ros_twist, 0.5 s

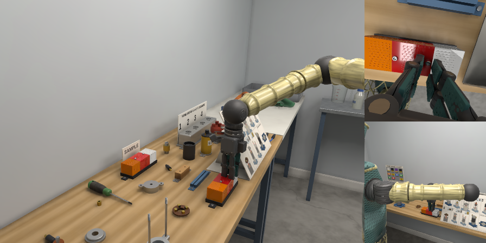R 573 -285 937, 0 0 -100, -13 -99 0, 17. Camera 284 647 1435, 45 -84 -31, -88 -48 3

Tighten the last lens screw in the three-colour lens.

twist: {linear: {x: 0.010, y: -0.023, z: -0.001}, angular: {x: 0.00, y: 0.00, z: 1.86}}
gripper: {position: 0.017}
